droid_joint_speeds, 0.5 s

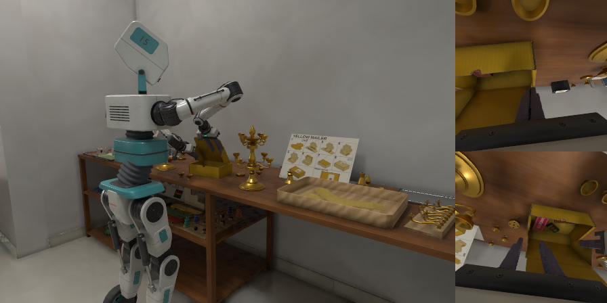R joints 114 33 -125 126 49 -62 99, 504 -112 183, 64 8 -77, -16 99 -2, 44. L joints 83 19 -119 114 15 -94 125, 530 97 113, 86 15 -49, -19 98 -4, 2. Torso joints 398. Base. Camera -832 -1287 483, 76 62 -17, 63 -78 0

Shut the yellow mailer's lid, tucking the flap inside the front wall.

[0.35, -0.17, 0.24, -0.35, 1.20, -0.09, -1.14, 0.23, 0.00, 0.00, 0.00, 0.00, 0.00, 0.00, 0.00, 0.99, 0.000, 0.000, 0.000, 0.000]
